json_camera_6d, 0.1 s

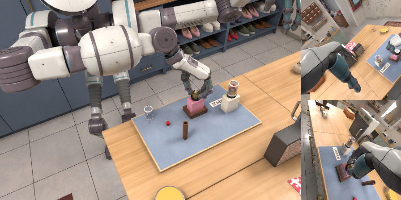R 171 -32 879, 9 70 71, 94 19 -30, 16, tips 21 41 153, 33 76 154, 9 79 154. L 425 -282 767, 9 71 70, -13 -69 71, 119, tips 21 14 152, 30 -130 154, 6 -130 154. Camera 1606, -8 -71 -70
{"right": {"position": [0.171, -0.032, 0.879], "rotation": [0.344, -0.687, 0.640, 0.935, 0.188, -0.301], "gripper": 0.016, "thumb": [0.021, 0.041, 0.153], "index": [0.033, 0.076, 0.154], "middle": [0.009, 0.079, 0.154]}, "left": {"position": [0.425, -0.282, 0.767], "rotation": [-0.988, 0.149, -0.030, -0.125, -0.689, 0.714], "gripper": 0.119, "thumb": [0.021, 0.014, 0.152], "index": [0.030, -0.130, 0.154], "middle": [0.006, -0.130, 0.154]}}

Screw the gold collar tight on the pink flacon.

{"right": {"position": [0.171, -0.033, 0.878], "rotation": [0.663, -0.566, 0.490, 0.744, 0.426, -0.515], "gripper": 0.001, "thumb": [0.024, 0.068, 0.143], "index": [0.031, 0.063, 0.150], "middle": [0.008, 0.065, 0.149]}, "left": {"position": [0.425, -0.282, 0.767], "rotation": [-0.988, 0.149, -0.030, -0.125, -0.689, 0.714], "gripper": 0.119, "thumb": [0.021, 0.014, 0.152], "index": [0.030, -0.130, 0.154], "middle": [0.006, -0.130, 0.154]}}
